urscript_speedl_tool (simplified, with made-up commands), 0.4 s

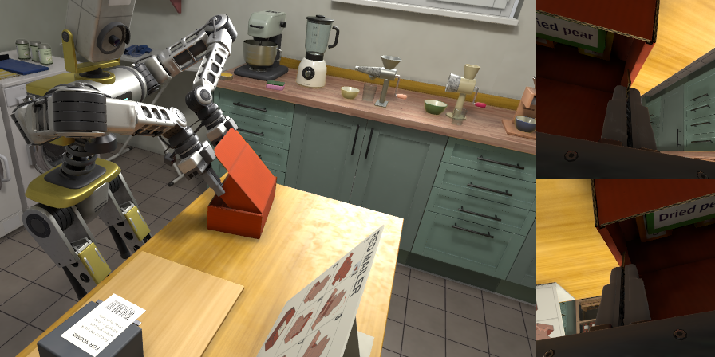R -72 527 911, 62 77 -13, 22 -2 98, 1. L -33 522 1108, 62 77 -12, 17 1 99, 1. Base. Camera 648, 5 47 88, 99 -10 0

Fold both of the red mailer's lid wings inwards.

right: speedl(in_tool([0.043, -0.008, 0.023, -0.01, -0.43, -0.09]), a=5)
right: rq_move(255)
left: speedl(in_tool([0.043, -0.003, 0.024, 0.04, -0.44, 0.07]), a=5)
left: rq_move(255)
set_base([0.000, 0.000, 0.000])
